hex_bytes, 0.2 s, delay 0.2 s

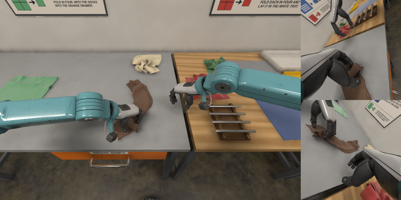R 124 424 347, 0 100 0, -70 0 71, 40, tips 15 19 124, 21 74 125, 4 74 125. L -75 463 272, 0 100 0, -71 0 -71, 50, tips 16 -15 124, 21 -79 125, 4 -79 125. Base. Head 0 49. Camera 1317, 0 75 66, 100 0 0

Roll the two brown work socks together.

8008008008008008009548008008008008008008008008008048018088008008007B4800800800800800800800800800800800800800800
